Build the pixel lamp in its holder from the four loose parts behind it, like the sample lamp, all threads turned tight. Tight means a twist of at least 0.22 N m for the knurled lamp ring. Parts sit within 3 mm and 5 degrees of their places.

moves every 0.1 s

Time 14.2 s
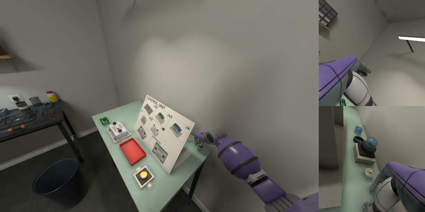C531 R562642365500600500493500600015t515524624i516566626m506544575r490540566e587596270 L391544301575513565559534426096t515512623i521394624m504394625r487393622e404596208 E480530

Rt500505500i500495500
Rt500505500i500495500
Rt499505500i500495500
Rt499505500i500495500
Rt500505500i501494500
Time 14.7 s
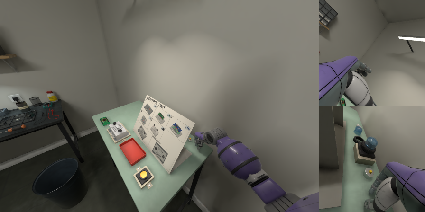C531 R562642365500600500493500600005t515531624i516558626m506544575r490540566e587596270 L391544301575513565559534426096t515512623i521394624m504394625r487393622e404596208 E480530

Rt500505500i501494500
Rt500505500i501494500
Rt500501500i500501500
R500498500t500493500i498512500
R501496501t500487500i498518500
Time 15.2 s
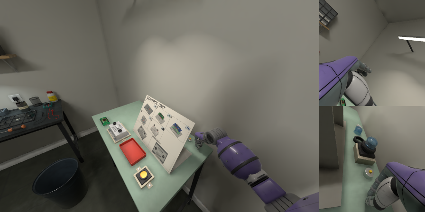C531 R562641365500600500493500600000t515535625i516556626m506544575r490540566e587596270 L391544301575513565559534426096t515512623i521394624m504394625r487393622e404596208 E480530

R501492502t500483500i499521500
R501489503t500483500i500518500
R501488504
R501488506500499499500
R500488508500498499500
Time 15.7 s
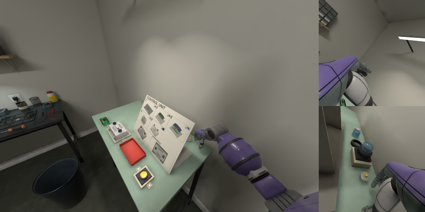C531 R562636367500600500492500600032t515514625i515580626m506544575r490540566e587594272 L391544301575513565559534426096t515512623i521394624m504394625r487393622e404596208 E480530

R499490510500497500500
R497493511501495500500
R495496511501493500500
R492500510502492500500
R491503509502492501500
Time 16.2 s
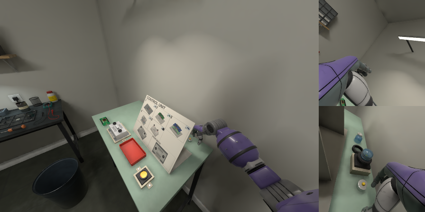C531 R560633373501600501482499598033t515513625i515580626m506544575r490540566e586592277 L391544301575513565559534426096t515512623i521394624m504394625r487393622e404596208 E480530

R490505508502492501500
R490506507502493501500
R491507506502495501500
R492506505501496501500
R494505503501498501500
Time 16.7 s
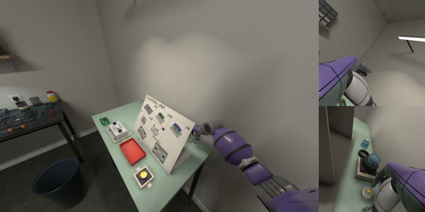C531 R555636376499600504471496596033t515513625i515580626m506544575r490540566e584592280 L391544301575513565559534426096t515512623i521394624m504394625r487393622e404596208 E480530

R497502502501499501500
R499502500
hold
hold
R499502507499508500500t500507500i500495500
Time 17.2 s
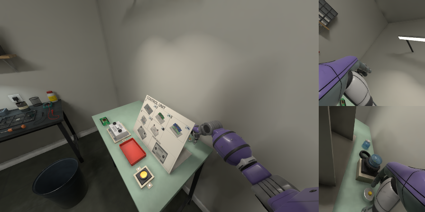C531 R555637377498600505471495596033t515513625i515580626m506544575r490540566e583592280 L391544301575513565559534426096t515512623i521394624m504394625r487393622e404596208 E480530

R499505513497516499500
R498507512497520499500t500507500i500495500
R499507507498519499500t500505500i500494500
R500507503498516499500t500504500i500493500
R500505501499511499500t500504500i500493500
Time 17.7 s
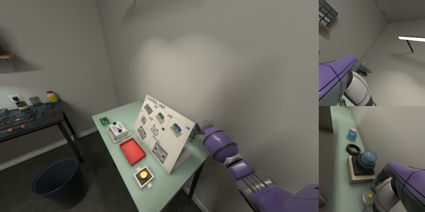C531 R554640381500600500502500600019t515523625i516571626m506544575r490540566e574595284 L391544301575513565559534426096t515512623i521394624m504394625r487393622e404596208 E480530

R500504500499506499500t500505500i500493500
Rt500500499i499497499
R500502500500500500500t501508498i501491497m500500499r500500499
R500502500t501515496i502484495m500500497r500500497
Rt502522495i503480494
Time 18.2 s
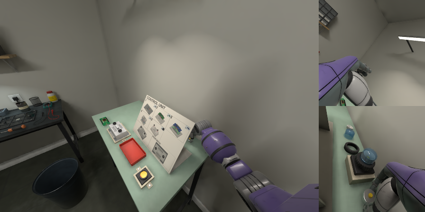C531 R554641381500600500505500600017t515524624i515567625m506544573r490540565e573595284 L391544301575513565559534426096t515512623i521394624m504394625r487393622e404596208 E480530

Rm500500497r500500497
Rm500500497r500500497
Rm500500497
Rm500500497r500500497
R500499500500498500500
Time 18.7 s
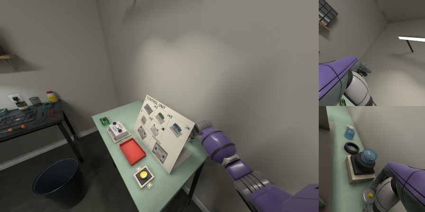C531 R554641381500600500505500600016t515525624i515568625m506544569r490540560e573595285 L391544301575512565559534426096t515512623i521394624m504394625r487393622e404596208 E480530

R500496499501495500500t502519494m500500497r500501497
R500494498503488500500
R500493496504481501500
R500492492505474502500i503480494m500500497r500501498
R501490488506468502500
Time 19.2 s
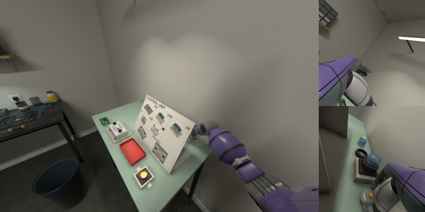C531 R554638379498600506473494596016t515525624i516568625m506544565r490542557e580593282 L391544301575512565559534426096t515512623i521394624m504394625r487393622e404596208 E480530

R504484481506464503500
R507478475505463503500m500501498r500501499
R509473471503470503500
R509470469501478501500
R509468468499487500500
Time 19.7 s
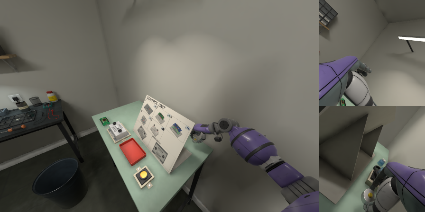C531 R557626365492599510430487570016t515525624i516568625m506545562r490543556e597585275 L391544301575512565559534426096t515512623i521394624m504394625r487393622e404596208 E480530

R509466466498493498500e526484480
R508463463497497497500
R505461460497500496500
R501459458496503496500
R496459457495504496500
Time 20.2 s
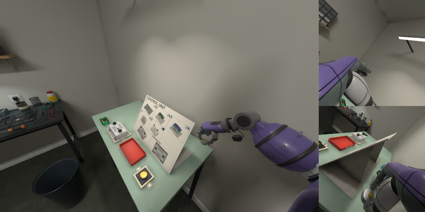C531 R560606345498600506429494570016t515525624i516568625m506545562r490543556e610575263 L391544301575512565559534426096t515512623i521394624m504394625r487393622e404596208 E480530

R490463459494504497500
R483468463493504498500
R474474467493503499500
R465479471494501500500
R456485474494498501500
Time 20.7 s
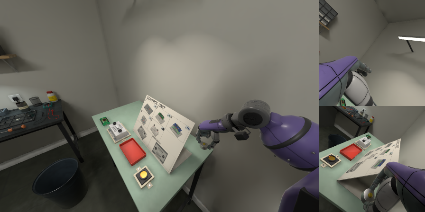C531 R547592328500600496431503573016t515525624i516568625m506545562r490543556e614568262 L391544301575512565559534426096t515512623i521394624m504394625r487393622e404596208 E480530

R451491476494496501500e500475529
R450497479496494501500e493481533
R453502483497493501500e481506533
R449505484498491500500e466530536
R442509483500489499500e451542539
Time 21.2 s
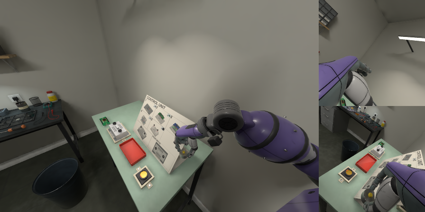C531 R521592317502599490423508563016t515525624i516568625m506545562r490543556e607567279 L391543301575513565559534426096t515512623i521394624m504394625r487393622e404596208 E480530

R436514481503485496500e441542538
R437520479507482494500
R439525477512478492500
R443532474516473490500
R450535475520467491500
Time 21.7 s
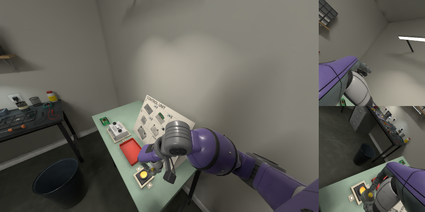C531 R490605307516598513405512530016t515525624i516568625m506545562r490543556e576584294 L391544301575513565559534426096t515512623i521394624m504394625r487393622e404596208 E480530

R458536478521461494500
R471533485518457498500
R482528493513453502500
R491522502506452503500
R497516509499451502500
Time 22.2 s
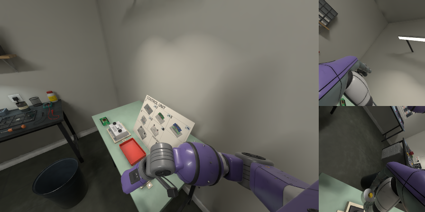C531 R477619303493591541411514456016t515525624i516568625m506545562r490543556e572585296 L391544301575513565559534426096t515512623i521394624m504394625r487393622e404596208 E480530

R501511515494451500500
R503506520491452497500
R503503522489453494500
R503501523489452491500
R503501523491455488500
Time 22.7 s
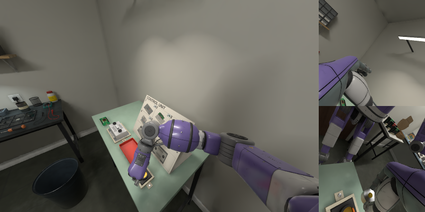C531 R478623312479597512478507403016t515525624i516568625m506545562r490543556e561574307 L391544301575513565559534426096t515512623i521394624m504394625r487393622e404596208 E480530

R504501522494456486500
R504503520496459485500
R503505517498467486500e446482505
R503507513499476489500e460482503
R503507508500487493500e477487501
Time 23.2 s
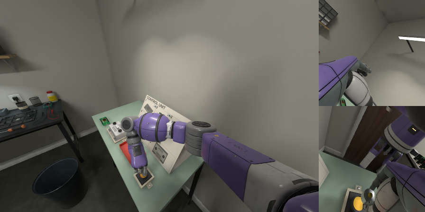C531 R481626320499600499538500408016t515525624i516568625m506545562r490543556e533565312 L391544301575513565559534426096t515512623i521394624m504394625r487393622e404596208 E480530

R502506504501494497500e490494500
hold
hold
hold
R499504500500501500500
R498509500
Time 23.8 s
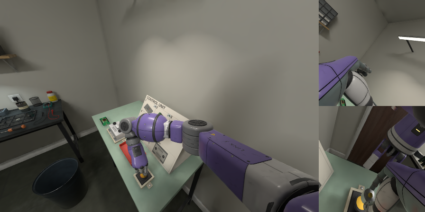C531 R481627321500600500541500409016t515525624i516568625m506545562r490543556e530564312 L391544301575513565559534426096t515512623i521394624m504394625r487393622e404596208 E480530

R497511500
R498511500
R500509500
R500508500
R500506500
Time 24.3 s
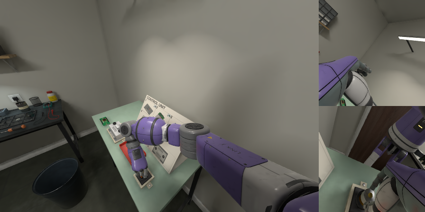C531 R480632321500600500540500408016t515525624i516568625m506545562r490543556e528567310 L391544301575513565559534426096t515512623i521394624m504394625r487393622e404596208 E480530

R500505500
R500505500
R500504500
R500504500
R500503500
